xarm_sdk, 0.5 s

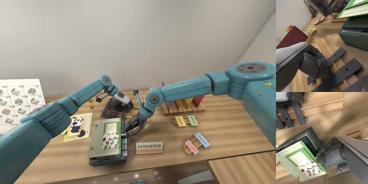R 363 26 103, -33 88 -34, -2 -37 -93, 0, tips 14 38 124, 21 52 126, 4 54 126. L 548 23 29, -1 -3 -100, 30 95 -3, 26, tips 15 -26 124, 22 -67 125, 4 -66 125. Base. Head -7 44. Camera 156 -11 551, 72 -9 -69, -13 -99 0
right.set_servo_cartesian([362.7, 26.4, 103.0, -110.2, 7.9, 17.7])
right.set_gripper_position(3)
right.move_thumb(13.8, 37.7, 124.0)
right.move_index(21.4, 51.9, 126.1)
right.move_middle(3.9, 54.3, 126.1)
left.set_servo_cartesian([548.3, 22.9, 28.6, -178.2, 0.0, 162.3])
left.set_gripper_position(232)
left.move_thumb(15.3, -25.6, 123.9)
left.move_index(21.5, -67.2, 125.1)
left.move_middle(4.5, -66.5, 124.9)
base.move(0.0, 0.0, 0.0)
head.move(-7.2, 43.7)

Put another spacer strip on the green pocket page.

right.set_servo_cartesian([362.8, 27.4, 104.0, -110.2, 7.9, 17.7])
right.set_gripper_position(154)
right.move_thumb(15.0, 31.1, 124.1)
right.move_index(21.2, 65.4, 125.7)
right.move_middle(3.8, 61.5, 125.1)
left.set_servo_cartesian([548.3, 23.2, 28.7, -178.2, 0.0, 162.3])
left.set_gripper_position(174)
left.move_thumb(15.3, -29.8, 123.6)
left.move_index(21.1, -62.8, 125.2)
left.move_middle(3.5, -63.7, 125.1)
base.move(0.1, 0.0, 0.0)
